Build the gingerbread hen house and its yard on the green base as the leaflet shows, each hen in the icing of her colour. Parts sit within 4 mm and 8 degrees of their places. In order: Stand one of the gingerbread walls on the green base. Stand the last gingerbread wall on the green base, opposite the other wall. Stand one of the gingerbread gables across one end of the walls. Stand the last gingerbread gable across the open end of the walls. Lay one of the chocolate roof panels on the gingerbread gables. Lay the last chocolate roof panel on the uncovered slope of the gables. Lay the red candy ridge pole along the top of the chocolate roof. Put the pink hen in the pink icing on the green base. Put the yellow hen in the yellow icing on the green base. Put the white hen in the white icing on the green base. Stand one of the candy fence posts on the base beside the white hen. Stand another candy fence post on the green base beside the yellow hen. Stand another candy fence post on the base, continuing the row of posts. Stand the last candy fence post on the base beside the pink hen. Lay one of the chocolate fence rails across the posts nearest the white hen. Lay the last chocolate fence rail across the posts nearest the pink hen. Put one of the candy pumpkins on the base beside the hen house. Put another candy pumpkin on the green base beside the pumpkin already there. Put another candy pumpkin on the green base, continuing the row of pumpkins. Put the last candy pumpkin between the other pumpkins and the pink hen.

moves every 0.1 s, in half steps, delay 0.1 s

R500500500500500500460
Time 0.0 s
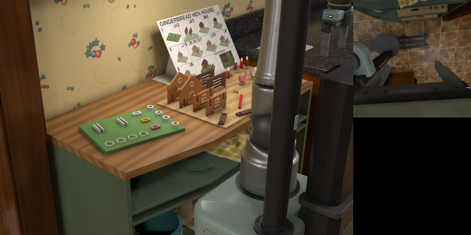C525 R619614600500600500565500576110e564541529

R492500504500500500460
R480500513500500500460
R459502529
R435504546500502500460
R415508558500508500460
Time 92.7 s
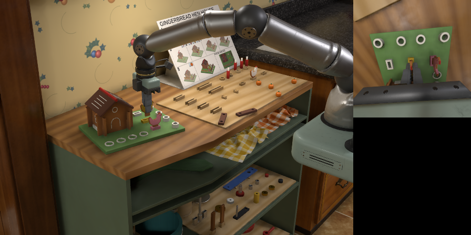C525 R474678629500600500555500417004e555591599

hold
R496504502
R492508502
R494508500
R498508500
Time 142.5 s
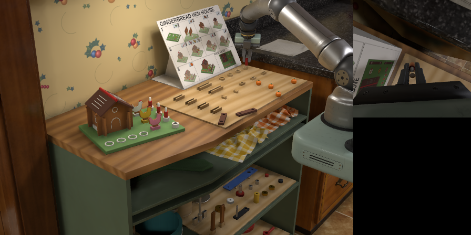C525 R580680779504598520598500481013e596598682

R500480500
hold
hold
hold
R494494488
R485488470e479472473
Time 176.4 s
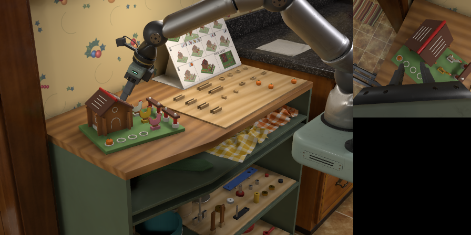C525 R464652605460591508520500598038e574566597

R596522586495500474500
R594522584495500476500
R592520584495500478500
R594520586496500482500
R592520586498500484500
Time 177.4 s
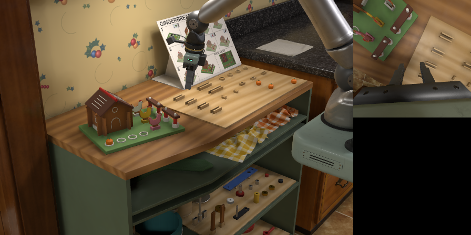C525 R516662652488599502520500598038e592553620

R586518586502498504500
R586516586502500508500
R584516586502500512500e541488531
R584516588502500514500
R582516584504500516500
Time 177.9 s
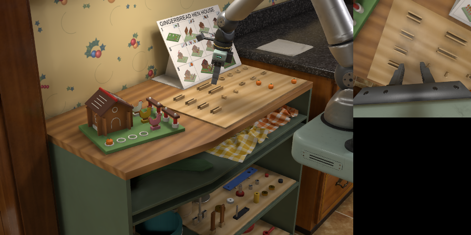C525 R540667676480598503519500598038e604550630

R584514586505500520500
R584514586505500524500
R582516588505500524500
R582514588505500524500
R582514586507500524500
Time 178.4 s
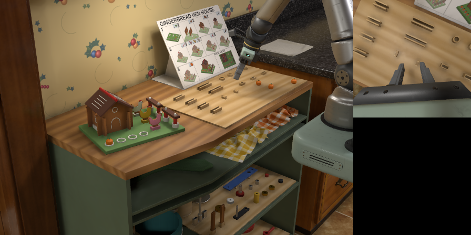C525 R563671701461592507519501598038e621551647

R582516584507500522500
R572518574502498514500
R558520559500498508500
R537522537502500504500
R521520519
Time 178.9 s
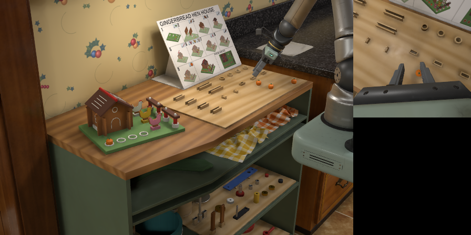C525 R582676720448585509518500598038e635557661

R506512506
hold
R500500500
hold
hold
R502508500
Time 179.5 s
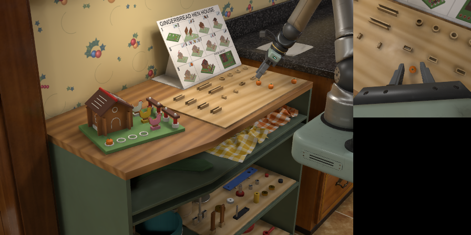C525 R584678721448585510519500598038e635558662

R504516500
R504526500
R502532500e499516520
R502526500
R500516500
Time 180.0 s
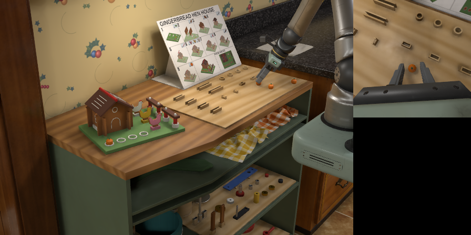C525 R584685722448585510518500598038e636562667

R500508500
hold
hold
R500498500500500500476
hold
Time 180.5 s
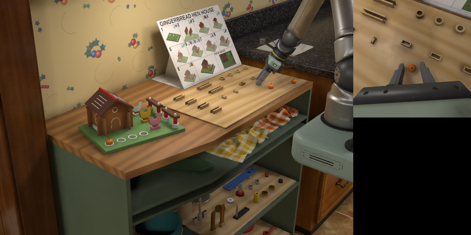C525 R584686721448585510518500598021e636562667

R500500500
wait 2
R500490500
R500480500
R500474498
R500472500
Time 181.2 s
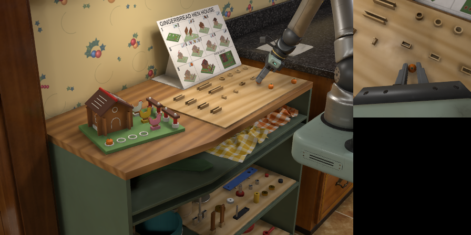C525 R584683721448585510518500598020e635560665

R500482500
hold
hold
R492492490
R477486479500500498500
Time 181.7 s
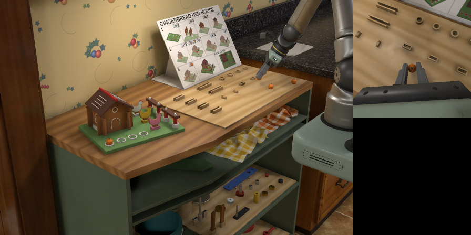C525 R584679721448585510518500598020e635558662

R457482457498502494500
R438482436498502490500
R428484422498502482500
R424488418495504476500
R420490414493506474500e430484438
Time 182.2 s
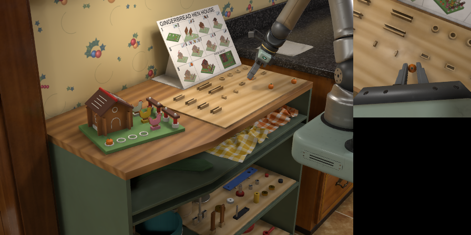C525 R569675705457590509520500598020e621552648

R420490412493506474500e441490444
R420488414493506476500e437494444
R418488412493508476500e432500442
R416490410495508480500
R416490410496506484500
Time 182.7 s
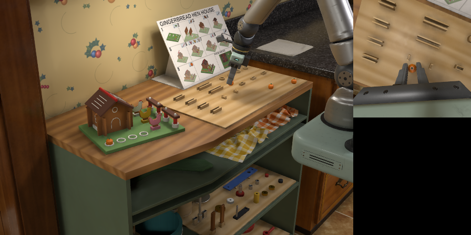C525 R546672681480598506526500597020e604551633

R416488410496506486500
R416488412496506490500
R414488412498506496500
R412488412500506500500
R412488412500506502500
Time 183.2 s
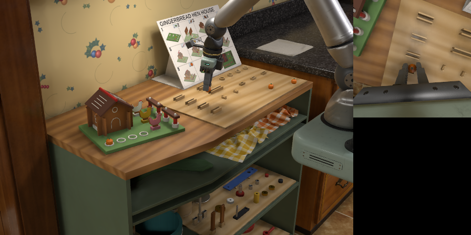C525 R523668657489599504531500595020e591554621

R412488412500506506500
R410488414502506510500
R410488414504506514500
R408488414506506518500
R408486416509506520500
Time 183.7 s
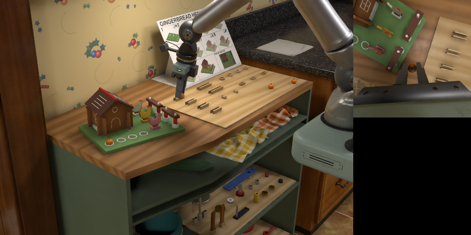C525 R498665632482598507537500593020e582559609

R408488416509506522500
R406490416511506526500
R408496414513506526500e470536417
R408506414513506526500e466548411
R412526420511504522500
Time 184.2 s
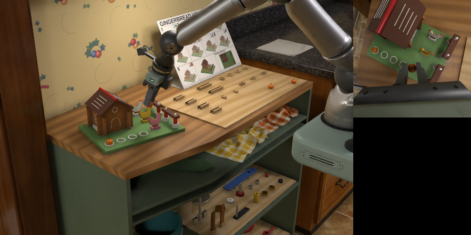C525 R472663609462591518543500590020e572569589

R420546430506502518500
R441564448504502512500
R465570467
R486556486
R496536498
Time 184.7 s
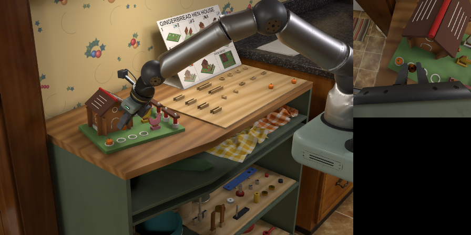C525 R455677594453585524545500589020e563585577

R502518502
hold
hold
hold
R496502500
R492506500
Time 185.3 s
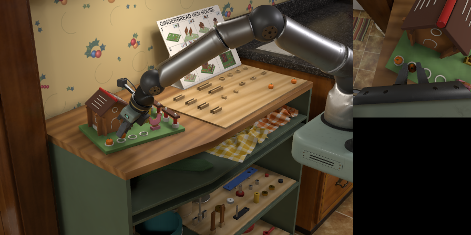C525 R455681594453585524545500589020e562587577

R494510502
R498512502
R500510500
R500508498
R500506500
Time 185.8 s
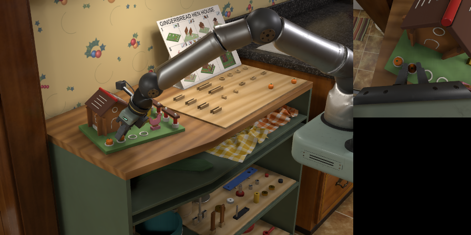C525 R454684594453585524545500589020e561589577

R500504500500500500510
hold
hold
hold
R500498500
R500484500
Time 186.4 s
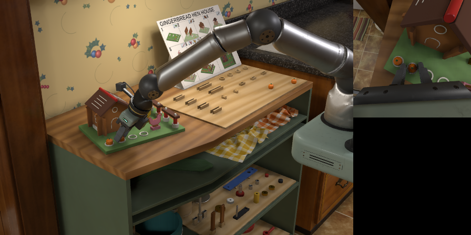C525 R454684594453585524545500589030e560589577

R502468502
R518444516
R539430533500500496500
R565440552496498490500
R586464568492496482500
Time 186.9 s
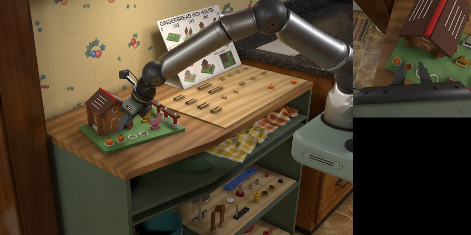C525 R460671599454586523544500590030e568575583

R596482578489496476500
R600494577487494472500
R602504577487494472500
R602508579489494474500
R602508577489494476500
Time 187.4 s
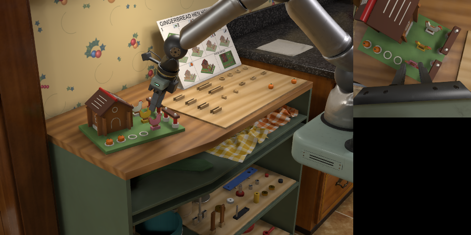C525 R487668620473596512540500592030e579561604

R600508577491494478508
R600508579494494482500
R598508580494494486500
R598508580496494488500
R596508580498494492500
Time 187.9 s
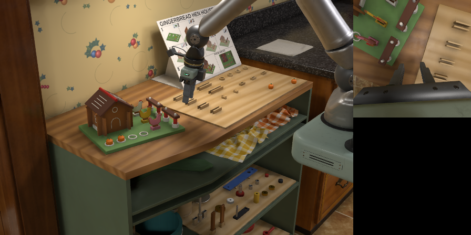C525 R515670642488599504534500594038e590554618

R594506580500494496500
R594506582500494500500
R592506582502494504500
R592506582502494506500
R592506580502496508500
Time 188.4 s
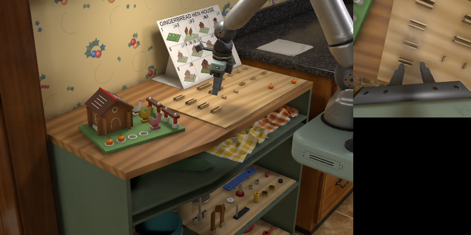C525 R541672664488599504528500596038e603549628

R592506582504496510500e549490529
R592506580504494512500e551492531
R590504580504494516500
R590504582504494516500
R590506582504492516500
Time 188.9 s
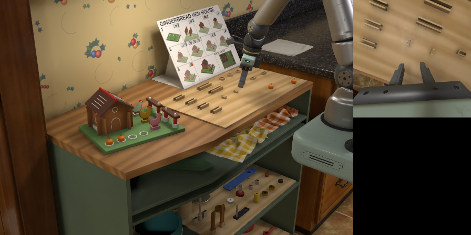C525 R567673686476597506524500597038e619547638

R590510580504494516500
R588510578502496514500
R578510568502496510500
R565514554502496506500
R543516535
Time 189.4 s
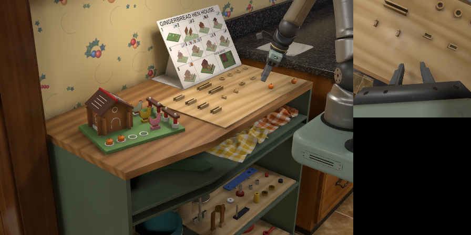C525 R590676707464593507519500598038e634551651

R523514521
R508508510
hold
hold
hold
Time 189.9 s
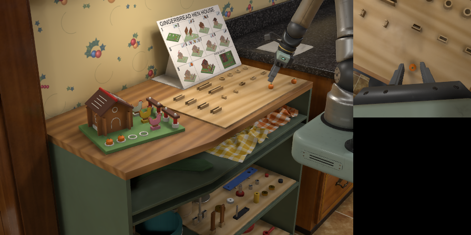C525 R595678711463593507518500598038e635553654

R502508500
R506516500
R504526500
R502532500
R500528500
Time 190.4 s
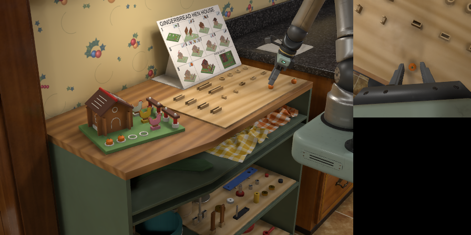C525 R596684711463593507518500598038e636555658

R500518500
hold
R500502500
R500500500500500500476
hold
